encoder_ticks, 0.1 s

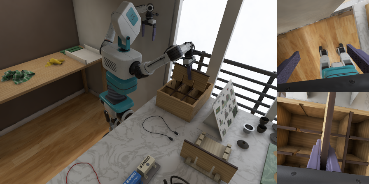R joints -11 133 13 106 115 -82 104, 405 -442 257, 5 -27 -96, -98 -17 0, 10. L joints 149 12 -121 65 147 -104 44, 429 96 434, 0 0 -100, 0 -100 0, 128. Torso joints 399. Base. Camera -735 -1066 982, 55 60 -59, 75 -66 4
1929,3564,2197,3252,3359,1118,3226,10,3745,2184,673,2791,3717,860,2552,128,399,0,0,2048

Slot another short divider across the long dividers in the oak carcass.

1918,3557,2189,3267,3344,1138,3240,0,3745,2185,673,2792,3717,860,2552,128,399,0,0,2048
